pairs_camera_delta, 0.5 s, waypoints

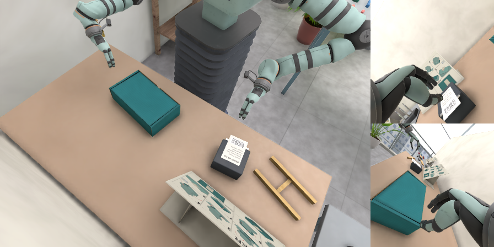R -321 -261 910, 7 69 72, 51 59 -62, 30, tips 13 15 105, 18 58 106, 3 57 106. L 223 -36 819, -32 83 46, 41 -32 86, 22, tips 13 -22 104, 17 -56 105, 3 -57 105. Base. Camera 1645, 6 -51 -86

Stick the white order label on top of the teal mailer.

R: position x=+0 y=+0 z=+0 grip=-20 thumb thumb_x=+0 thumb_y=+10 thumb_z=+0 index index_x=+0 index_y=-11 index_z=+0 middle middle_x=+0 middle_y=-11 middle_z=+0 | L: position x=+29 y=+14 z=-6 rotation rx=-1.9 ry=-4.4 rz=-2.8 grip=-1 thumb thumb_x=+0 thumb_y=+0 thumb_z=+0 index index_x=+0 index_y=+0 index_z=+0 middle middle_x=+0 middle_y=+0 middle_z=+0 | base forward=+0 left=+0 turn_left=+0.0
